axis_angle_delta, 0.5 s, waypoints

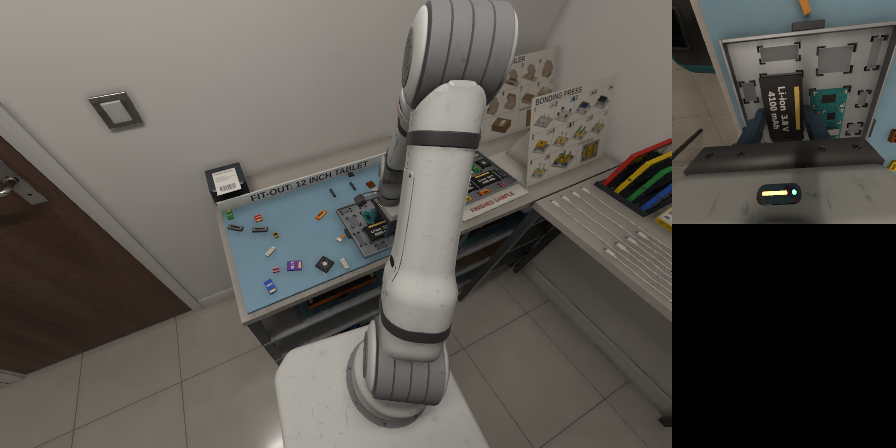R 443 -160 41, 0 0 -100, 99 13 0, 53. Base. Head -17 52. Camera -5 128 697, 59 -18 -78, -29 -96 0

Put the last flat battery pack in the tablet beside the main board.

position: 0.1 0.1 -1.2; gripper: 4.7
base: 0.0 0.0 0.0
